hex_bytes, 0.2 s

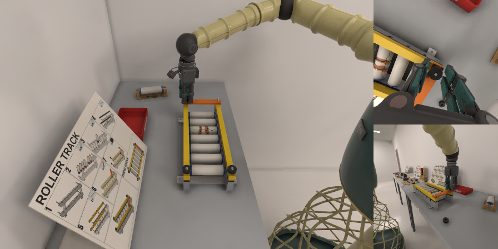R 7 548 868, 0 100 1, -22 -1 98, 37. Base. Camera 665, 1 63 77, 100 -2 0

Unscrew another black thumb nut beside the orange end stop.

8047FA8017FC7F8D07AC4800800800
